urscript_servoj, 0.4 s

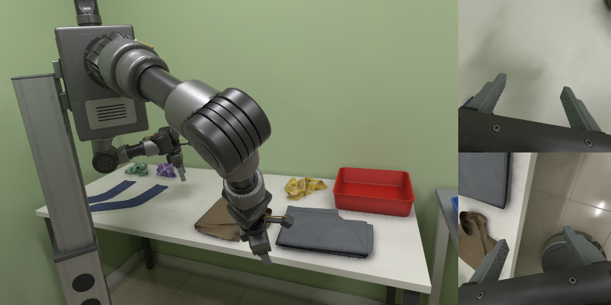R joints 40 73 -101 113 -2 -19 -55, 355 -369 117, 41 35 -85, -31 -82 -49, 80. L joints -10 10 -9 116 59 -98 -66, 356 327 110, 20 -1 -98, -32 -94 -5, 80. Torso joints 931. Base. Camera -41 -1026 636, 41 86 -30, 89 -45 -8
servoj([0.7005, 1.2738, -1.7697, 1.9653, -0.0406, -0.3266, -0.9678]) # right
rq_move(69) # right
servoj([-0.1661, 0.1753, -0.1603, 2.0326, 1.0327, -1.7075, -1.1487]) # left
rq_move(70) # left
set_torso([0.931])
set_base([0.000, 0.000, 0.0000])

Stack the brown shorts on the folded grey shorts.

servoj([0.7287, 1.1462, -1.7294, 2.0623, -0.2137, -0.6055, -0.5601]) # right
servoj([-0.1181, 0.2048, -0.2370, 1.9883, 0.9064, -1.7380, -1.2606]) # left
